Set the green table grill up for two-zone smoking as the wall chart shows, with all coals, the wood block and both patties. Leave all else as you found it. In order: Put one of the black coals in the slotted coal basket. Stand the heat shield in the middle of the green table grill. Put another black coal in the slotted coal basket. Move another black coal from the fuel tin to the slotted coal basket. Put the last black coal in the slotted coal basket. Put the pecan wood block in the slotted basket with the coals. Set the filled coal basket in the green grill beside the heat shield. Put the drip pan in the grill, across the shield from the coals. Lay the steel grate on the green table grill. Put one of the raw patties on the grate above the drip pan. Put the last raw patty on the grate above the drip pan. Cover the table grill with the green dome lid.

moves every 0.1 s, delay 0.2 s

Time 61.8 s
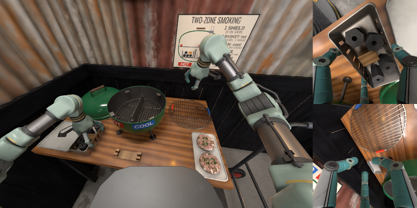C540 R550573387501591542409518463040t500472646i524514646m476514647e586559315 L403628334500600500401500512108t500572648i547467648m453467649e367583275 E500540

Lt500469500i488526496m511525496
Li490526496m510526496
L501499499i491526496m508526497
Li492526496m507526497
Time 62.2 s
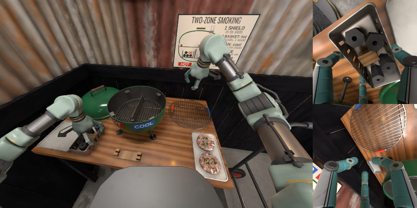C540 R550573387501591542409518463040t500472646i524514646m476514647e586559315 L403628334500600500401500512102t500573646i541468648m458468648e367583275 E500540

Li493526497m506525497
Li495526497m506525497
Li496527497m505526497
L501497499i497527497m503526497
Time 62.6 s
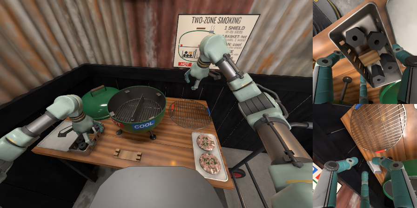C540 R550573387501591542409518463040t500472646i524514646m476514647e586559315 L403628334500600500401500512103t500575645i542470648m457470648e367583275 E500540

L501491499
L501482499
L501467499
L501456499
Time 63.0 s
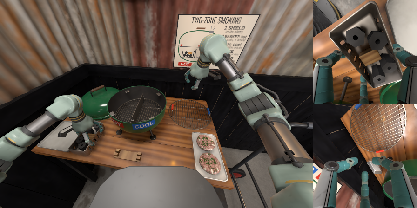C540 R550573387501591542409518463040t500472646i524514646m476514647e586558315 L404627333500600500401500513103t500575645i542470648m457470648e367581275 E500540

L500443499
L501436499
L501433499
L502434499e499447510
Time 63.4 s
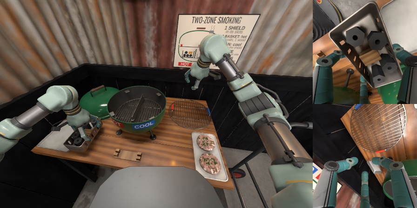C540 R550573386501591542409518463040t500472646i524514646m476514647e586558315 L404611334500600500401500512103t500575645i542470648m457470648e365568278 E500540

Re497501501 L502434500e501443507
L505434502e504440506
L515438509500500499500e513444514
L526447517500501498500t500464502e522449522
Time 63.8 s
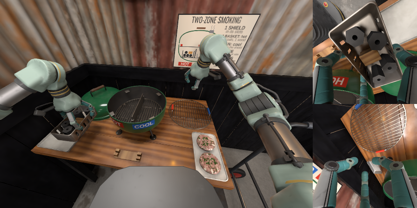C540 R550573386501591542409518463040t500472646i524514646m476514647e586558315 L404587334500600500401500512103t500575645i542470648m457470648e364548280 E500540

L538463526500501498500
L547481532501501497500
L552495535500501497500
L552501536500501497500
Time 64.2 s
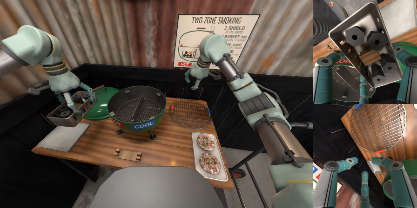C540 R550573387501591542409518463040t500472646i524514646m476514647e586559315 L414571341503600499401503513103t500575645i542470648m457470648e374534290 E500540

L552502535500501497500
L552503534501501496500
L550503534501501496500
L548503533501501496500
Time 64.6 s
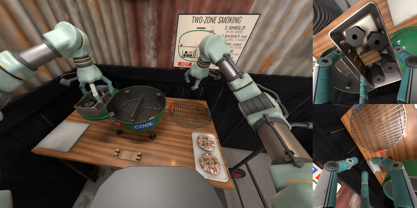C540 R550573386501591542409518463040t500472646i524514646m476514647e586558315 L433572355507600498401508514103t500575645i542470648m457470648e389534304 E500540

L542502529500501497500
L535501523500500498500
L525500516501500498500
L517499510
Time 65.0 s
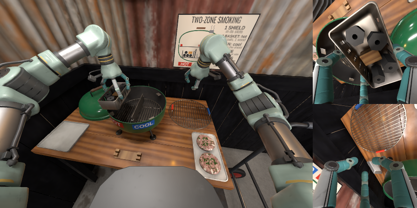C540 R550573386501591542409518463040t500472646i524514646m476514647e586558315 L451574367512599497402512516103t500575645i542470648m457470648e406535314 E500540

L509498504
hold
L500497499
hold
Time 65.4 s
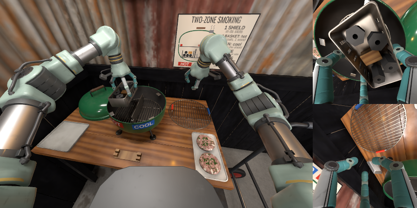C540 R550573386500591542409517463040t500472646i524514646m476514647e586558315 L457575371514599498402514516103t500575645i542470648m457470648e410536316 E500540

hold
hold
hold
Lt500463502
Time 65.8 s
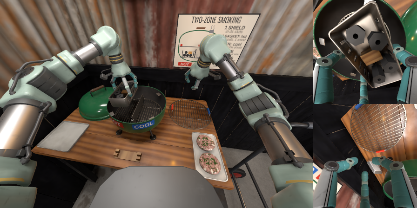C540 R550573386500591542409517463040t500472646i524514646m476514647e586558315 L457575371514599498402514516103t500575645i542470648m457470648e410536316 E500540

hold
L499497498
hold
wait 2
L500508498500500498500
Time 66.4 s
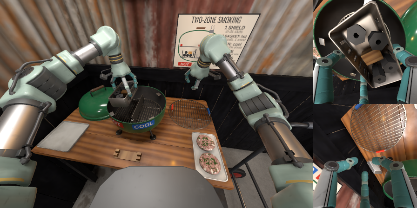C540 R550573386500591542409517463040t500472646i524514646m476514647e586558315 L456575371514599498402514516103t500575645i542470648m457470648e410536316 E500540

L500520498499500496500
L500530498499500494500
L500530499499500494500
L502528499
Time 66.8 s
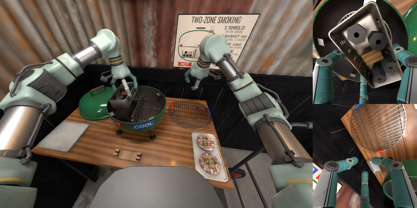C540 R550573386500591542409517463040t500472646i524514646m476514647e586558315 L457580371517598497403517516103t500575645i542470648m457470648e408542316 E500540

L504524498
L504519497
L502514498
L500511498
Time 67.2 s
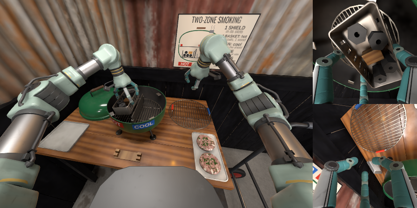C540 R550573386500591542409517463040t500472646i524514646m476514647e586558315 L458591371522598496404522516103t500575645i542470648m457470648e406550315 E500540

L498508499500500501500
L495507499500500502500
L494506500501500503500
L494507499501500506500
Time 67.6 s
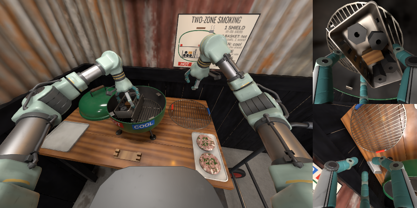C540 R550573386500591542409517463040t500472646i524514646m476514647e586558315 L458596371521598496404522515103t500575645i542470648m457470648e406553315 E500540

L496507499502500508500
L498508499502500510500
L500508499502500510500
L501508498502500510500
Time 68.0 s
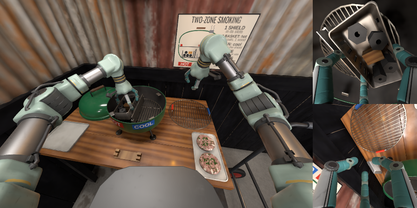C540 R550573386501591542409517463040t500472646i524514646m476514647e586558315 L455600371514599498402514516103t500575645i542470648m457470648e407553316 E500540

L501509498501500508500t500471504i496518498m505517498e512507504
L500506498501500505500t500490502i498505500m502505500
L499503499t500501500i501500500m499500500
L497499499t500502500i502500500m497500500
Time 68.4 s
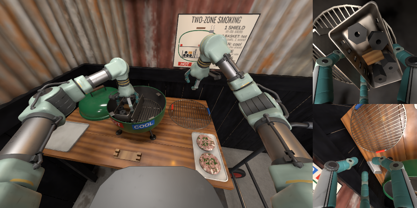C540 R550573386500591542409517463040t500472646i524514646m476514647e586558315 L455605371503600499401503516104t500575645i542470648m457470648e409555317 E500540

Lt500503499i504500500m496500500
L497498499t500503499i505499500m495499500
L497499499t500505500i519493499m483494499
Lt500503502i526490498m475491498
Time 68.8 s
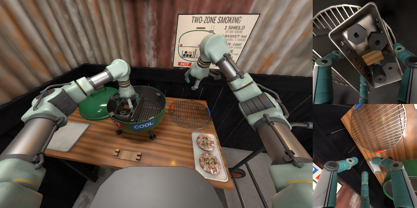C540 R550573386500591542409517463040t500472646i524514646m476514647e586558315 L455605371502600500401502516110t500579644i544467648m455468648e409555317 E500540

Lt500500502i525493496m478493497
Lt500496501i509499498m492498498
Lt500496501i499502500m501501500
Lt500497500i496502501
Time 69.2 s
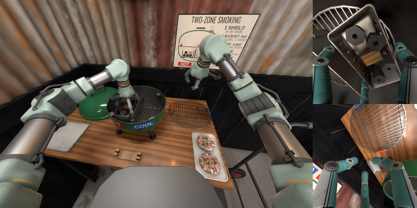C540 R550573386500591542409517463040t500472646i524514646m476514647e586558315 L454605372502600500401502516142t500582646i570459646m431460646e409555317 E500540

L500497498t500498501
L500488498m501501500
L500478499i499501500
L500470499
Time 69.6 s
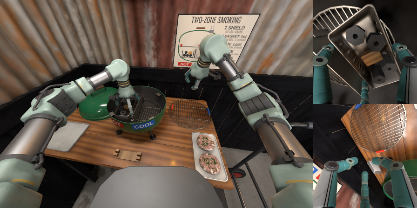C540 R550573386500591542409517463040t500472646i524514646m476514647e586558315 L454604371502600499401502516139t500577647i567461646m433461647e409554317 E500540

L500465499
L500459498
L503454498t500497499i496503500m504502500
L514454498503496499500t500489499i489506500m510506500
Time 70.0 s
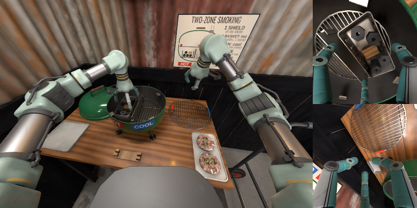C540 R550573386500591542409517463040t500472646i524514646m476514647e586558315 L454592372502600500401502516138t500577647i566462646m434462647e410546317 E500540

L526458499507492497500t500489500i489506500m510506500
L540471499509489496500t500491500i489506500m510506500
L550483500510488495500t500494500i489506500m510506500
L555492500510488494500t500495500i489506500m510506500
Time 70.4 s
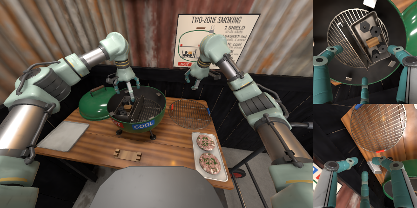C540 R550573386500591542409517463040t500472646i524514646m476514647e586558315 L462577372504600507400504508112t500566647i555468646m445468647e414536317 E500540

L557494500510488494500t500494500i489506500m510506500
L556495499509488493500t500492500i489506500m510506500
L556495499509488493500t500491500i491505500m510506500
L551495499509489492500t500491500i496503500m504502500
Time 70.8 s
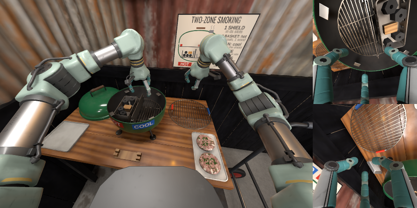C540 R550573386500591542409517463040t500472646i524514646m476514647e585558315 L484575373509598520401511493088t500558647i541476646m457475647e423534319 E500540

L546496499509489492500t500491500i497502500m504502500
L534497499509489492500t500490500e518508504
L523498499509490492500t500495500i492505499m509505499e509509503
L511498499506493494500t500498500i499500500m502501500
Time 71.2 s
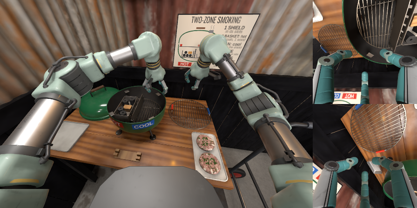C540 R550573386500591542409517463040t500472646i524514646m476514647e585558315 L502573373515593533405522480071t500546647i536479646m463478647e432534321 E500540

L503498499t500495499i495503499m506503499
Lt500498500i503498500m497498500
hold
Li504498501
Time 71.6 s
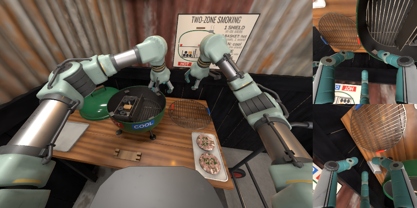C540 R550573386500591542409517463040t500472646i524514646m476514647e585558315 L505573373517591539407528475061t500541646i532481646m468481646e433535321 E500540

hold
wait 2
L498499499
hold
hold
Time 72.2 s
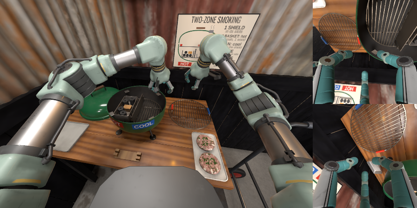C540 R550573386500591542409517463040t500472646i524514646m476514647e585558315 L505573373517591539407528476067t500542647i536479647m464479646e432535321 E500540

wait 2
R499493498e497497501 L499494498e502497501
R499485498e497490501 L499486498e502489501
R499476498e497480501 L499476499e502481501
R499470498e497475501 L499470499e503476500
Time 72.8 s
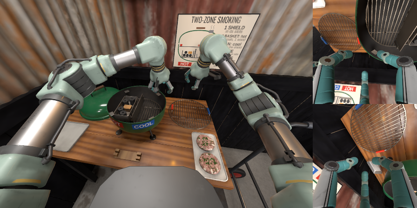C540 R550573386500591542409517463040t500472646i524514646m476514647e585557315 L505573373517591538407528475067t500542647i536479647m464479646e432534321 E500540

R499470498e497475502 L499470498e503476500
R499475499e496479502 L499475498e503480500
R499481499e497484501 L499481499e502485501
R499481499e497485501 L499482499e503484502
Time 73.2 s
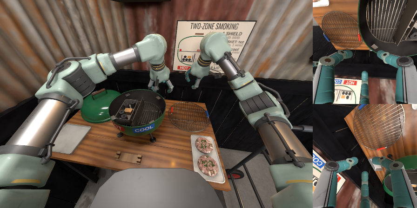C540 R550571386500591542409517463040t500472646i524514646m476514647e585556315 L504571373517591539407528476067t500542647i536479647m464479646e433533321 E500540

R499483498e498486500 L500484499e501485502
L499489498
L499496498
hold
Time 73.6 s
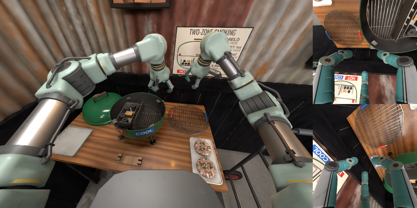C540 R550573386500591542409517463040t500472646i524514646m476514647e585558315 L505573373517591539407528476067t500542647i536479647m464479646e432534321 E500540

hold
hold
hold
R499497498 B500500501
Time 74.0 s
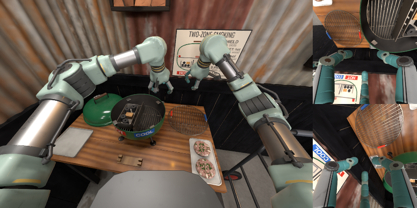C540 R550573386500591542409517463040t500472646i524514646m476514647e585559315 L505573373517591538407528475067t500542647i536479647m464479646e432535321 E500540

B501502508
B502504522
B503507538
B504510552
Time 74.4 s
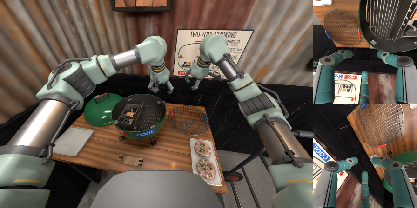C540 R550573386500591542409517463040t500472646i524514646m476514647e584558315 L504573373517591539407528476067t500542647i536479647m464479646e431535321 E500540

B505513562
B505514568
B505514570
B505513569
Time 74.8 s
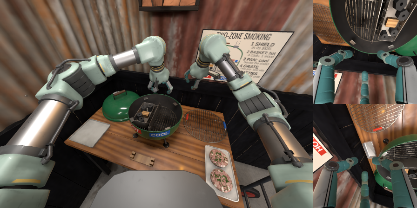C540 R550573386500591542409517463040t500472646i524514646m476514647e585558315 L504573373517591538407528475067t500542647i536479647m464479646e432535320 E500540

B504512564
B504511556
B503509543
B502506528
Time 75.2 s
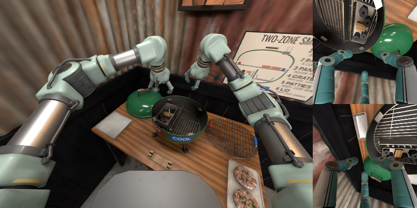C540 R550573386501591542409518463040t500472646i524514646m476514647e586558315 L505573373517591539407528476067t500542647i536479647m464479646e433535321 E500540

B501503513
B502501510
B503502520
B506505536
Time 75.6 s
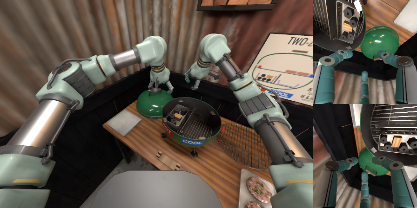C540 R550573386501591542409518463040t500472646i524514646m476514647e586558315 L505573373517591539407528476067t500542647i536479647m464479646e433535321 E500540

B508507550
B510509561
B510511568
B511511570
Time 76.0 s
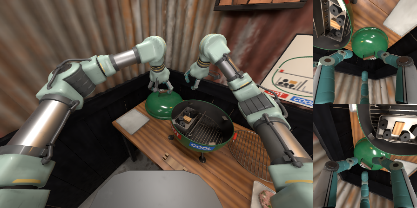C540 R549573387500591542409517463040t500472646i524514646m476514647e584558315 L504573374517591539407528475067t500542647i536479647m464479646e431535321 E500540

R501497496501500500500 B510510569
B510509564
B508508555
B507506543
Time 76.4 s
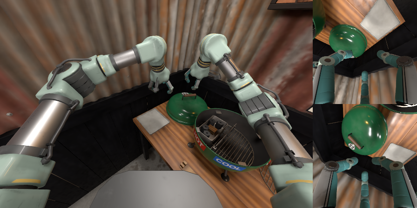C540 R550573386500591542409518463040t500472646i524514646m476514647e586559315 L505573373517591539407528476067t500542647i536479647m464479646e433535321 E500540

B504504528
B502502513
hold
hold
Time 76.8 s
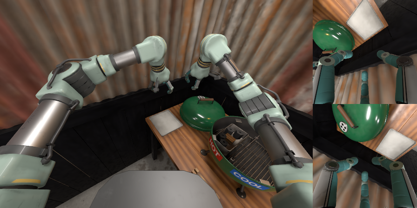C540 R550573386501591542409518463040t500472646i524514646m476514647e586558314 L505573373517591538407528476067t500542647i536479647m464479646e433535320 E500540

hold
hold
hold
hold
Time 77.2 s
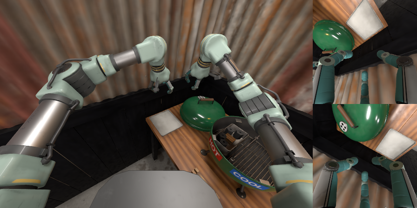C540 R550573386500591542409517463040t500472646i524514646m476514647e585559315 L505573373517591539407528476067t500542647i536479647m464479646e432535321 E500540

hold
hold
hold
hold
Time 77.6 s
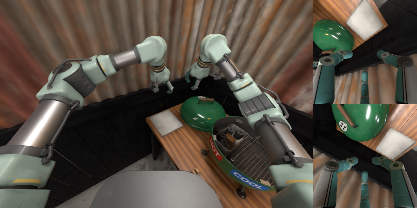C540 R550573386500591542409517463040t500472646i524514646m476514647e586559315 L505573373517591539407528476067t500542647i536479647m464479646e432535321 E500540

hold
R510499493499500500500t500492500i507504500m493504500
R524500487497499500500t500484500i514508500m486508500
R540501479496499500500t500477500i520511500m480512500
R549501475496499500500t500474500i523513500m477513500
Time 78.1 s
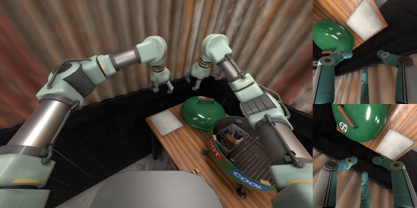C540 R554573384500591541409517462054t500465647i530518647m470517647e589558313 L505573373517591539407528476067t500542647i536479647m464479646e433535321 E500540

R554502472496499499500t500477500i524514500m476514500
R555502472495499499500t500477500i523514499m477513499e535503476
R554502472495499499500i516509499
R554501473495499500500t500490500m492505499
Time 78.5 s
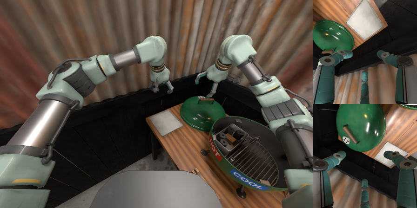C540 R573575375500593536410516460118t500434647i558534647m442534647e604559304 L504573373517591539407528476067t500542647i536479647m464479646e432535321 E500540

R554501473496499500500t500494500
R555502473496500500500
R554502472496500499500t500499499
R555501473496499499500
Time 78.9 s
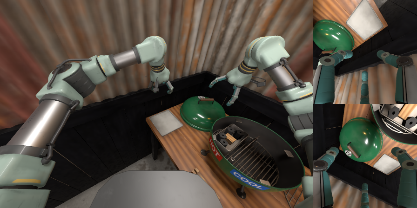C540 R594576365500595531410513459138t500422647i567538646m434539646e617559292 L504573373517591539407528476067t500542647i536479647m464479646e432535321 E500540

R554501473496499499500t500501500
R554502473495499500500
R554502472495499500500
R555502472496499500500
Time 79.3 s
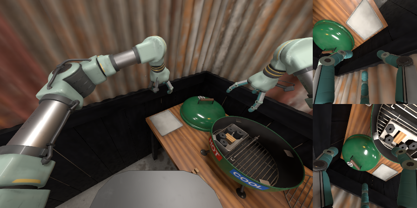C540 R615578355500597525411511457138t500423647i567538646m434539646e626558281 L504573373517591539407528476067t500542647i536479647m464479646e432535321 E500540

R555502472496499499500
R554503473496499499500e510495482
R553506473496500499500e509494484
R552512473496500499500
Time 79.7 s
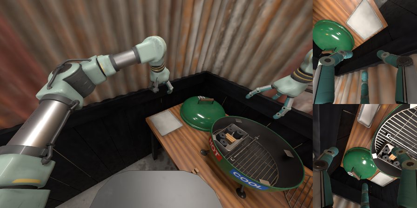C540 R636579345500598520411509455138t500423647i567538646m434539646e631556272 L504573374517591539407528476067t500542647i536479647m464479646e432535321 E500540

R548522474496499499500
R543531476496499500500
R534541480496499499500
R526548483496499499500
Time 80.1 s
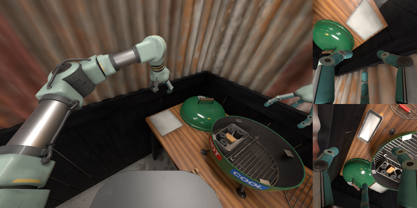C540 R655587336499599515412506454138t500423647i567538646m434539646e634557266 L504573374517591539407528476067t500542647i536479647m464479646e432535321 E500540

R516554487496499499500
R509557491496499499500e496527499
R503559494496499499500
R500559495496499500500
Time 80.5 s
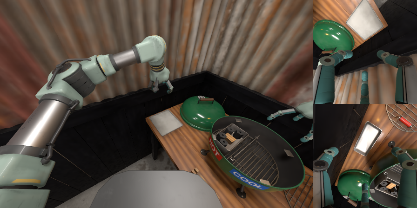C540 R663607331500600509412504452138t500423647i567538646m434539646e634565262 L504573374517591539407528476067t500542647i536479647m464479646e431535321 E500540

R499556495496500500500
R498551496496500500500
R498539497496499499500
R498526498497499499500
